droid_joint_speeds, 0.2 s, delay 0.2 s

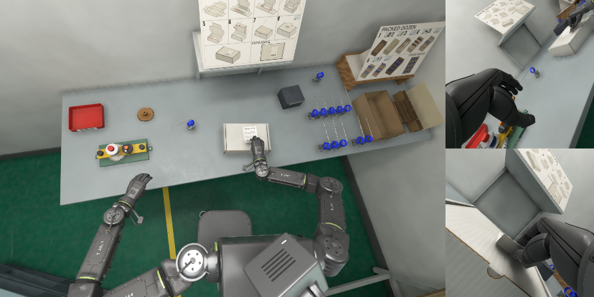R joints 52 34 -94 100 -30 -68 102, 572 -81 97, 65 1 -76, 76 7 65, 0, tips 12 33 104, 16 41 105, 4 42 104, -11 37 101, -23 40 92. L joints 73 120 -106 124 -19 15 89, 336 424 193, 35 -15 -93, -86 35 -38, 50, tips 13 -8 105, 17 -71 105, 3 -71 105, -10 -71 102, -23 -73 92. Torso joints 881. Base. Camera 217 186 1133, 29 -10 -95, -3 -100 9

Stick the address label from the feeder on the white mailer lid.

[0.00, 0.00, 0.00, -0.01, 0.00, 0.01, 0.01, 1.00, 0.000, 0.000, 0.000, 0.000, 0.000, 0.000, 0.000, 0.000, 0.000, 0.000, 0.000, 0.000, 0.000, 0.000, 0.000, 0.00, 0.00, 0.00, 0.00, 0.00, 0.00, 0.00, 0.38, 0.000, 0.000, 0.000, 0.000, 0.000, 0.000, 0.000, 0.000, 0.000, 0.000, 0.000, 0.000, 0.000, 0.000, 0.000, 0.000, 0.000, 0.000, 0.00]
